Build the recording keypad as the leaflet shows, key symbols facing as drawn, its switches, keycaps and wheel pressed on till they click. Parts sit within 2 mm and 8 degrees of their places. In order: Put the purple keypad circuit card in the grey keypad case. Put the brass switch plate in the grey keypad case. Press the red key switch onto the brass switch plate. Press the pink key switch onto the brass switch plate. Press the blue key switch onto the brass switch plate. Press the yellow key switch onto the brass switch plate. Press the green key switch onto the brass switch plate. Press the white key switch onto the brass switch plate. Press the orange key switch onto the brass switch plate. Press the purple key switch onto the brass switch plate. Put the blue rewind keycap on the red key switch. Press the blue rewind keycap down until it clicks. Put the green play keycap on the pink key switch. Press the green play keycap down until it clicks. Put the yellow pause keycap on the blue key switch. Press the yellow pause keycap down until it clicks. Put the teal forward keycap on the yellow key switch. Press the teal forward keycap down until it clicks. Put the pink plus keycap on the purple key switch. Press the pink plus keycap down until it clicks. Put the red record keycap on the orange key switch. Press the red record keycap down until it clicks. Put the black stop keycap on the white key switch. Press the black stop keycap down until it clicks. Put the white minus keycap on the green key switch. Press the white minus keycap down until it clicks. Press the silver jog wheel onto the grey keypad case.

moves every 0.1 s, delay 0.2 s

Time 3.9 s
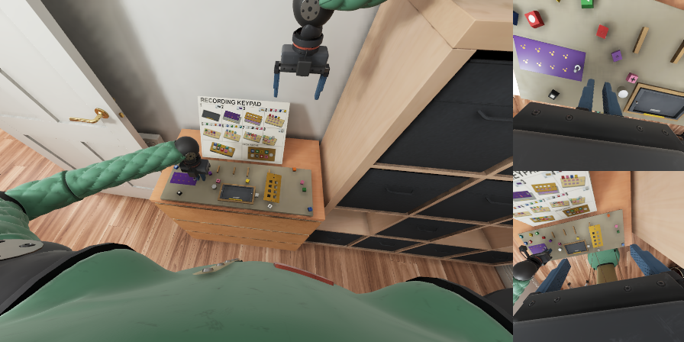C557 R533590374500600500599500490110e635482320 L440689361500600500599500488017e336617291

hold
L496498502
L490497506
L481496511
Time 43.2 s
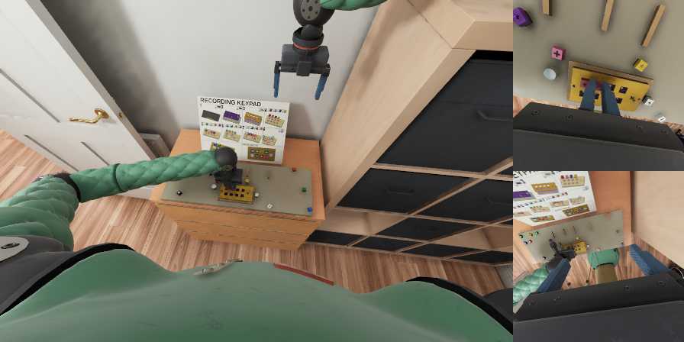C557 R532590374500600500599500490110e634481320 L475692352500600500599500488013e356626312

L541489488500496500500e534517520
L557489484500495500500e549526523
L566491482500494500500e559530522
L566494482500493501500e561530519
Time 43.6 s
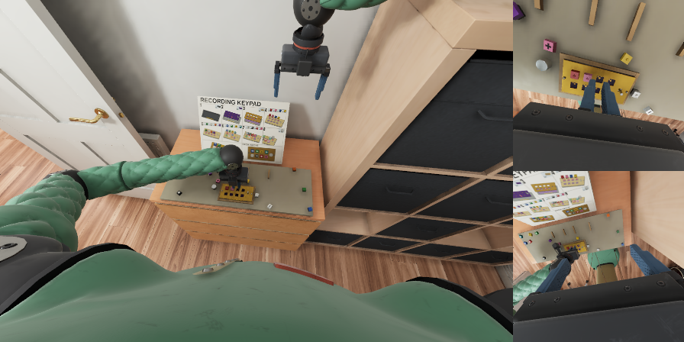C557 R533590374500600500599500490110e635481320 L487688349501600500600499492013e368632318

L566496481500493500500e565529517
L566498481500494500500e566527514
L565498482500494500500e566524511
L566499482500493500500e567522507
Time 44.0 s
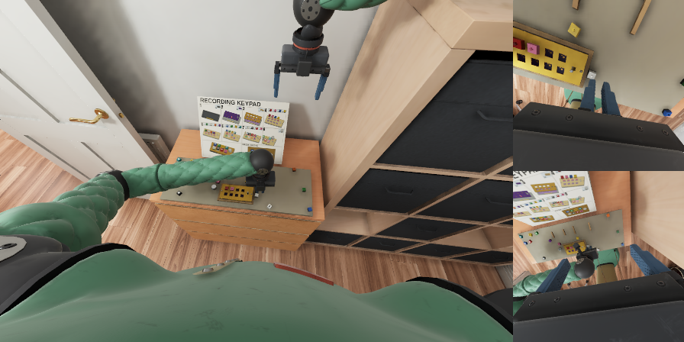C557 R532590374500600500599500490110e634481320 L513686341500600500600500501013e392644325

L566501481501493500500e567520504
L564502482501494500500e566517502
L560502483500494499500e561514499
L552502485500495499500e553511497
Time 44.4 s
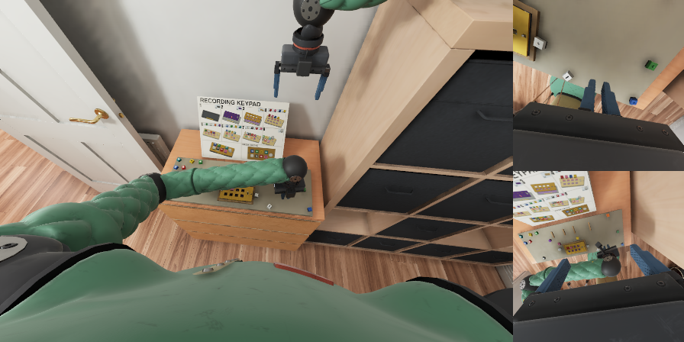C557 R532590374500600500599500490110e634482320 L540687334499600500599501511013e420653326

L536503489500496499500e537506497
L523504493
L509505497
L502506498
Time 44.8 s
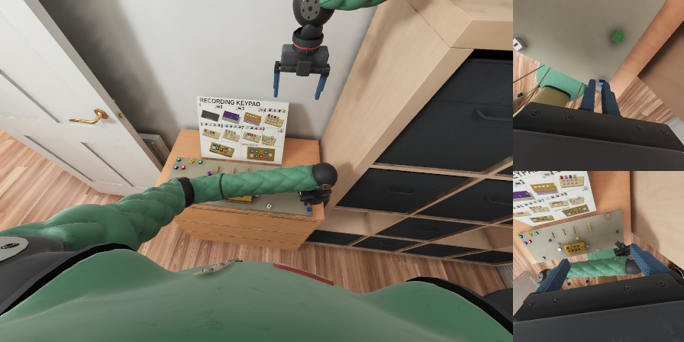C557 R532590374500600500599500490110e632481321 L558688329500600500598500517013e435656325

L499505499
L499503499
hold
hold
